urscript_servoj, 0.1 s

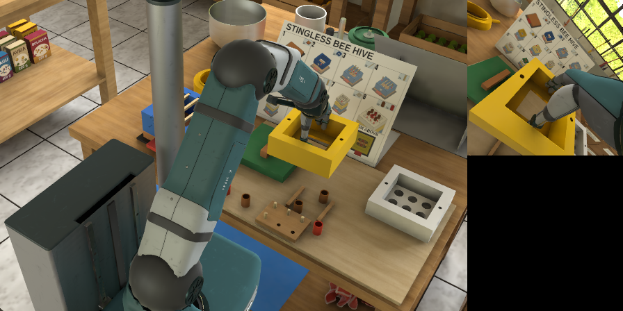R joints -92 34 97 11 0, 26 630 184, 0 2 -100, -3 100 2, 86, tips 16 1 126, 21 105 124, 4 98 128. Torso joints 708. Base. Camera 418 -407 1053, -38 65 -66, 84 54 4
servoj([-1.6039, 0.5871, 1.6971, 0.1882, 0.0008])
rq_move(26)
set_thumb([0.016, 0.001, 0.126])
set_index([0.021, 0.105, 0.124])
set_middle([0.004, 0.098, 0.128])
set_torso([0.708])
set_base([0.000, 0.000, 0.0000])

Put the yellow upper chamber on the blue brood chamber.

servoj([-1.6057, 0.5838, 1.6985, 0.1889, 0.0008])
rq_move(0)
set_thumb([0.024, -0.045, 0.102])
set_index([0.021, 0.107, 0.124])
set_middle([0.000, 0.138, 0.111])
set_base([-0.028, 0.000, 0.0001])
